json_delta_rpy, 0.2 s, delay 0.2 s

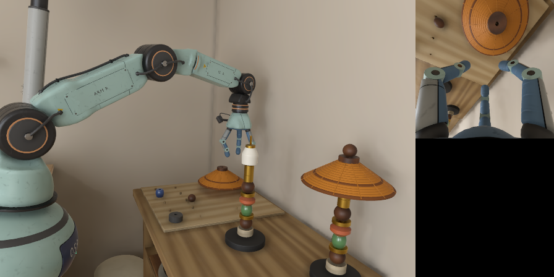R 586 292 1000, -1 -1 -100, 98 17 -1, 59, tips 0 -38 146, 32 19 147, -32 19 147. Base. Camera 256 -797 1265, 19 96 -19, 98 -19 3

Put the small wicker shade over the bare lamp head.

{"arm": {"position": {"x": -12.4, "y": 28.0, "z": -14.6}, "rotation": {"roll": -0.2, "pitch": 0.0, "yaw": 3.0}}}
